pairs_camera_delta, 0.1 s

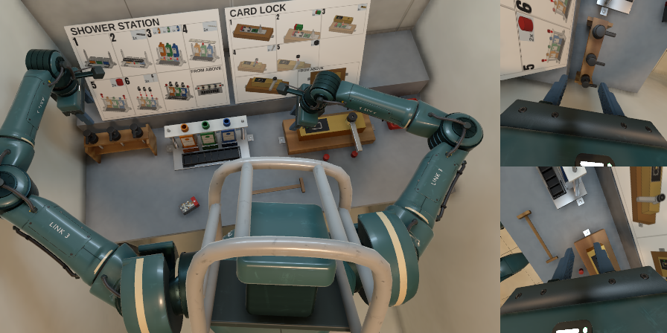R 129 -137 1004, -23 24 94, 7 -96 26, 38. L -448 -156 947, 1 34 94, 15 93 -33, 58. Base. Camera 1089, 0 -35 -94

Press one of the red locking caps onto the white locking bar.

R: position x=+52 y=+7 z=-4 rotation rx=+0.0 ry=-1.5 rz=+3.2 | L: position x=+0 y=+0 z=+0 rotation rx=+0.0 ry=-0.1 rz=+0.0 | base forward=+0 left=+0 turn_left=+0.0
